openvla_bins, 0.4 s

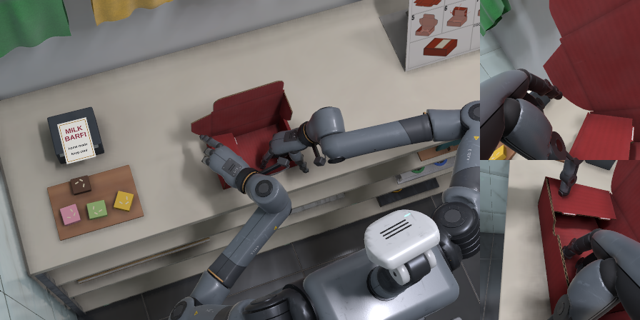R 116 13 1879, 3 55 83, -97 -17 14, 70, tips 18 -14 122, 29 101 125, 6 44 75, -13 40 67. L -58 -12 1793, -31 -8 95, 74 61 30, 70, tips 17 13 122, 29 -104 124, 6 -44 75, -13 -40 66. Base. Camera 1779, 6 -34 -94

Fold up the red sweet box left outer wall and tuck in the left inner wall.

127 128 128 128 128 128 144 128 128 128 128 128 128 128 128 128 128 128 128 128 130 132 128 126 128 194 128 128 128 128 125 127 128 128 128 128 128 128 128 128 128
